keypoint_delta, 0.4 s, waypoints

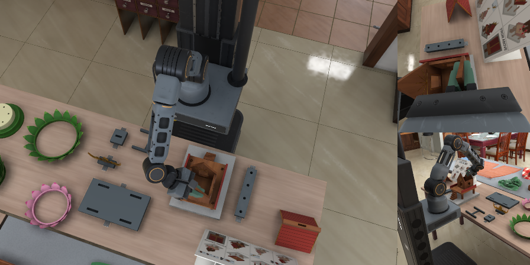R -2 1160 341, 74 63 -22, -28 0 -96, 7. Base. Camera 2065, 0 90 44, 100 0 0

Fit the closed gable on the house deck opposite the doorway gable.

R502515499505502518495502486 B500500500
